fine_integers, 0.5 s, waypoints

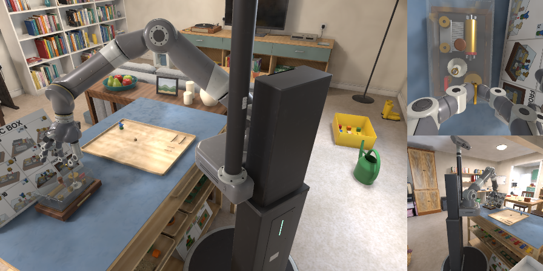R 420 578 931, -5 19 -98, 81 58 7, 0, tips 0 -12 175, 30 96 176, 0 10 178, -30 96 176. Base. Camera -539 561 1566, 72 -45 -54, -53 -85 0
42015,57839,93108,-13689,-26721,-2208,0,0,-1213,17542,3035,9554,17579,0,997,17773,-3034,9553,17622,0,0,0

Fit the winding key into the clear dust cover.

42090,57877,93207,-19369,-23417,-2641,141,0,-469,17235,3034,9526,17591,0,-147,17292,-3034,9549,17631,3,9,-4
